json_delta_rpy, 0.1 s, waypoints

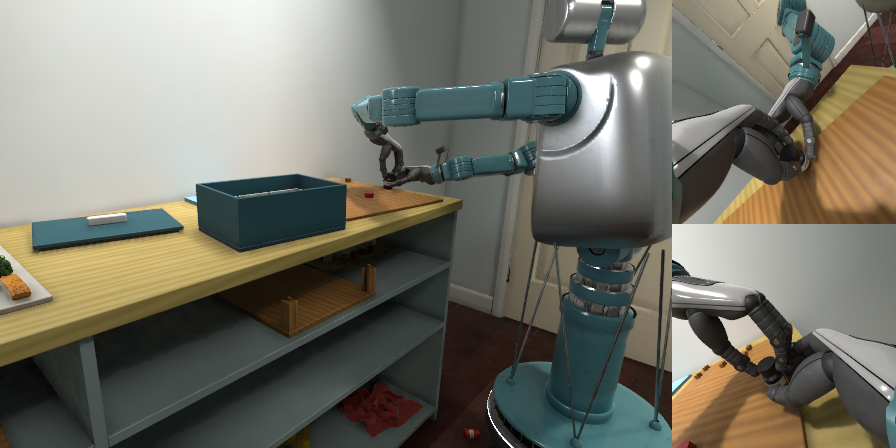R 580 224 830, 28 89 -37, 95 -30 0, 25, tips 15 27 124, 24 67 126, 6 67 125. L 582 231 861, 0 1 -100, -5 100 1, 24, tips 16 -27 124, 24 -67 125, 7 -65 125. Base. Camera -435 1174 1068, 78 -56 -27, -58 -81 2

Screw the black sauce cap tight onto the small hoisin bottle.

{"right": {"position": {"x": -0.1, "y": 0.0, "z": 0.6}, "rotation": {"roll": -0.3, "pitch": 0.2, "yaw": 0.1}, "grip": 0.11, "thumb": {"thumb_x": 0.8, "thumb_y": 4.5, "thumb_z": -1.3}, "index": {"index_x": -0.5, "index_y": -3.2, "index_z": -0.6}, "middle": {"middle_x": -0.1, "middle_y": -1.8, "middle_z": -0.1}}, "left": {"position": {"x": -0.4, "y": -0.3, "z": -0.2}, "rotation": {"roll": -0.2, "pitch": -0.1, "yaw": 22.5}, "grip": 0.35, "thumb": {"thumb_x": 0.0, "thumb_y": 5.0, "thumb_z": 0.0}, "index": {"index_x": 0.0, "index_y": -4.6, "index_z": 0.0}, "middle": {"middle_x": 0.0, "middle_y": -6.5, "middle_z": 0.0}}, "base": {"forward": -0.3, "left": -0.6, "turn_left": 0.0}}
